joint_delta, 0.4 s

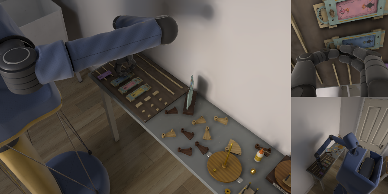R joints 87 10 -115 102 -66 -9 9, 627 87 825, 1 0 -100, -99 13 -1, 0, tips 0 -12 159, 15 10 161, -15 9 159. Torso joints 802. Base. Camera 58 -1063 2033, 34 56 -75, 82 -57 -5

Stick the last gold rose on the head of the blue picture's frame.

R498500499498502498498501t500502499i500497499m500500500 B500500500
